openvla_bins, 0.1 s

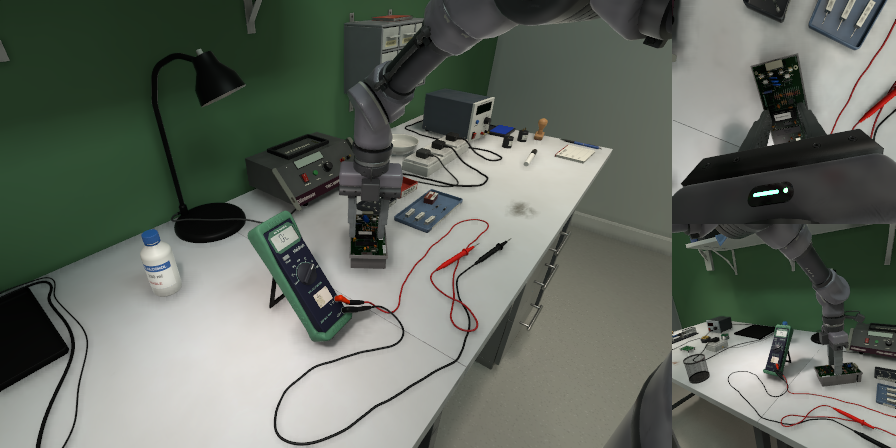R 62 13 756, -1 79 61, 100 4 -5, 46. Camera 1171, -2 -84 -54

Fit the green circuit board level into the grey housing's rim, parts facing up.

128 126 127 128 128 128 126
